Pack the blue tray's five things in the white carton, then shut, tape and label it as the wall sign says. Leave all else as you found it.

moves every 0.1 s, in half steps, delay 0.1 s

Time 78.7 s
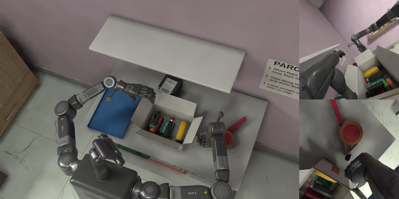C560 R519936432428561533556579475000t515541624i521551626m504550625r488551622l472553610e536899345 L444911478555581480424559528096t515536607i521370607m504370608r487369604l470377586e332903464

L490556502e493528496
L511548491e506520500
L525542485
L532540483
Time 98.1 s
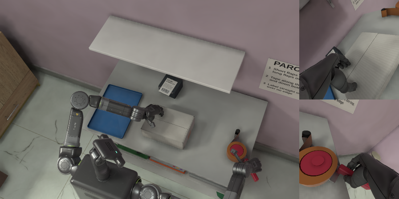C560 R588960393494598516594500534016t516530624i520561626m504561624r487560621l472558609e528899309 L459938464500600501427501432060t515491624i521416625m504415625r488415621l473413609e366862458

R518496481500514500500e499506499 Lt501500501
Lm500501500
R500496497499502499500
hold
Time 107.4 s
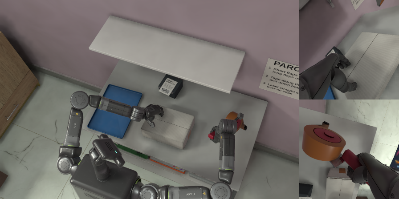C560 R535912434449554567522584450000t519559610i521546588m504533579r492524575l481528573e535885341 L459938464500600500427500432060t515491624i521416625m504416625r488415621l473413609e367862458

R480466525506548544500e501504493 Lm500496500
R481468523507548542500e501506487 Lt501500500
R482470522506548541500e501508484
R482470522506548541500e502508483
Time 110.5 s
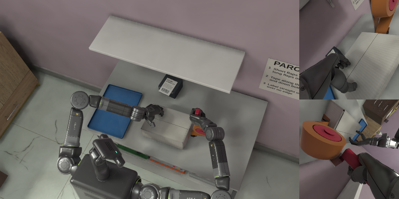C560 R521896455517519597410543507000t518562609i521546584m505535578r492526574l482528573e535889333 L459938464500600500427501432061t515491624i521415625m504415625r488415621l473413609e367862458

Lm500502500
hold
hold
R485496505497500497500m502499491 L497510500
R471496511t504520484 L497514500
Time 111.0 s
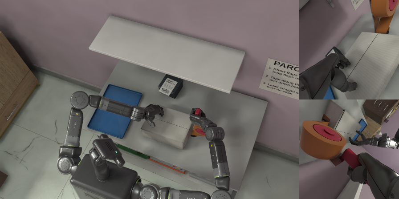C560 R521896455517519597410543507000t518562609i521546583m505534578r492526574l482528573e535889333 L459938464500600500427500432061t515491625i521415625m504415625r488415621l473413609e367862458

R461496515496500496500
R460496517496500496500
R461496515496502496500e501482520 Li500501500
R461496515496500496500e501482520
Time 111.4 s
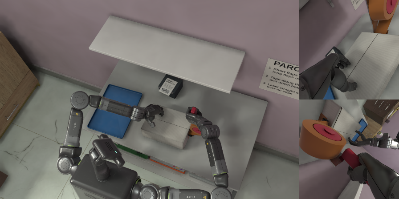C560 R515896458518520596411545507000t518562609i521547583m506534577r492526574l482528573e535887337 L459938464500600500427500432061t515491625i521415625m504415625r488415621l473413609e367862458

R460496517497500497500t509518485e499482521 Lt501498499e504506501
R462500514497500497500t512520484i499495494m502499491
R472496509
Rt509520484i500496494 Lt501497500m500502501
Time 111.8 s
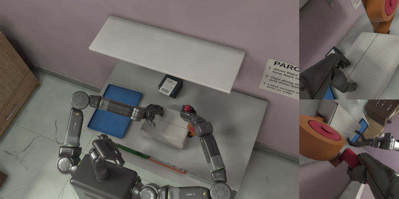C560 R508897461518521596412548506000t523563609i521547582m507533576r492526574l482528573e535884341 L459939464500600500427501432061t515492624i521416625m504416625r488415621l473413609e367862458

Rt505519484m502500492
hold
Lt501496501
R492496503
R485496505 Lm500501501
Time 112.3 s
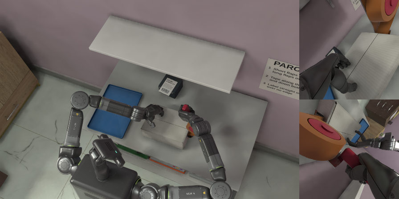C560 R507896461518521596413548506000t526564609i522547581m508532575r492526574l482528573e535884341 L459939464501600501427501432061t515492624i521416625m504416625r488415621l473413609e367862458

R478494509 Lt502496500
R475494509499502504500
R476488508 Lt502495500
R482480505497502503500
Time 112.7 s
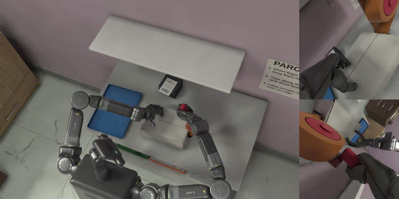C560 R504896462518521596413549506000t526564609i522547581m508533576r492526574l482529573e535882344 L459939464500600501427501432061t515492624i521416625m504416625r488415621l473413609e367862458

R486472503499502501500
R487470505499502501500m502500491
R487472505499502501500
R487472505499504501500m503499491
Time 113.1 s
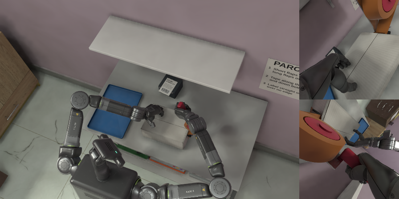C560 R502892463518522596414551505000t526564609i522547581m508533575r492526574l482529573e534880346 L459939464500600501427501432061t515491624i521416625m504416625r488415621l473413609e367862458

R487470505499504501500
R487474505499502501500 Lt502494501
R483478506497502500500
R479486508499502499500
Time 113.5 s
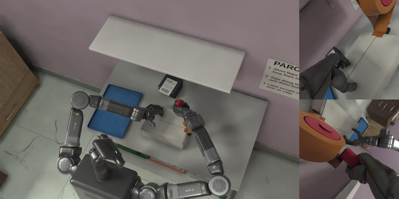C560 R500888464519523595415553504000t526564609i522547581m509532575r492526574l482529573e534877348 L459939464500600501427501432060t515491625i521416625m504415626r488415621l473413609e367862458

R475492509499502499500
R471496511498502496500e495482514 Lt502495500m501502500
R469498512497502497500e494482519
R465500514497502497500e494482519
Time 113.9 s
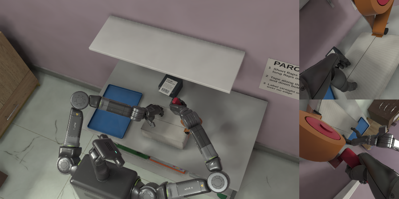C560 R496886466521523595417556504000t526564609i522547581m509532575r492526574l482528573e532874352 L459938464500600500427500432060t515491625i521416625m504415625r488415621l473413609e367862458

R465504514497500494500e492484523 Lm500502500
R462502514497500494500e491480524 Lt502495499
R469502512498500496500e492484520
Lt501495499
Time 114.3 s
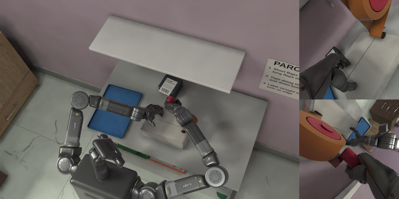C560 R490887469522525594419559503000t526564609i522547581m509532575r492526574l482528573e531870357 L459939464500600500427500432060t515491624i521416625m504415625r488415621l473413609e367862458

Li500499500
Lt501496500
hold
R494498500 Lt500493500i500503500m500504500r500503500l500502500
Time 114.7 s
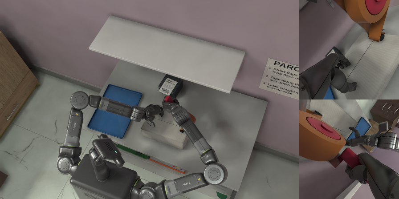C560 R488887469522525594420560503000t526564609i522547581m509532575r492526574l482528573e530870357 L459939464501600501427501432059t515490624i521416625m504415625r488415621l473413609e367862458

R485498505501498501500 Li500505500m500505500r500505500l500504500
R472498507501494501500 Lr500505500
R466498510503492503500 Li500505500m500505500r500505500l500504500
R464498510503490503500 Li500505500m500505500r500505500l500504500
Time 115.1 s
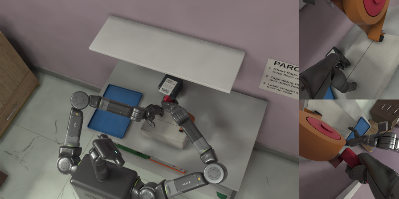C560 R486887470519525595419559501000t526564609i522547581m509532575r492526574l482528573e530869359 L459939464501600500427501432056t515489624i521418625m504418625r488420621l473417609e367862458

R462500511503490503500 Lr500505500
R464500510503490503500 Lm500505500r500505500l500503500
R462498511503490503500 Lt500495500m500504500r500505500l500503500
R465498511503492503500 Lm500504500r500505500l500503500
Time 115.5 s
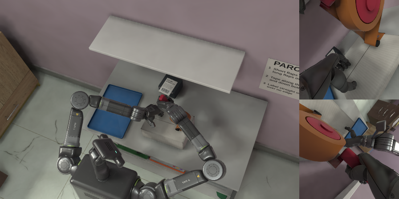C560 R479887472513524596419559496000t526564609i522547581m509532575r492526574l482528573e529869363 L459939464501600500427501432051t515487624i521418625m504424625r488426621l473421609e367862458

R472500509503494503500 L494506500500500500500t500494500m500504500r500505500l500503500
R476502508501498501500 L493500499501500499500i501500500m500504500r500505500l500504500
R480502506501500499500 L493494499503498497500m500504500r500505500
R480502506 L494488497504496496500t500495500i500499500m500504500r500505500l500504500
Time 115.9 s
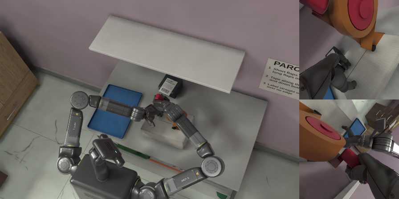C560 R474887474510524597419558493000t526564609i522547581m509532575r492526574l481528573e528868367 L459939464501600500427501432046t515485624i521419625m504428625r488432621l473425609e366862458

R482504505501500499500 L491486495507494487500t500496500m500504500r500505500l500504500
R482504505501500499500e493488507 L487484485511490480500t500496500m500504500r500505500l500504500
R482504505500500497500 L482488481513488474500t500496500m500504500r500505500l500505500
R480504506 L481488479513488474500t500496500m500504500r500505500l500505500
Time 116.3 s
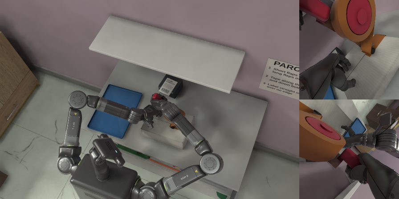C560 R471888475510525596421560493000t526564609i522547581m509532575r492526574l481528573e526865369 L457936462510599505431511429038t515479624i521418625m504433625r488438621l473430609e363861458

R483504506501500499500 L482490481513488474500t500497500m500504500r500505500l500505500
R483504506 L484490479513486474500t500496500m500504500r500505500l500506500
R483504506501500499500 L484490479513486474500m500504500r500505500l500506500
R482502508501502499500 L484492479512488473500t500496500m500504500r500505500l500506500
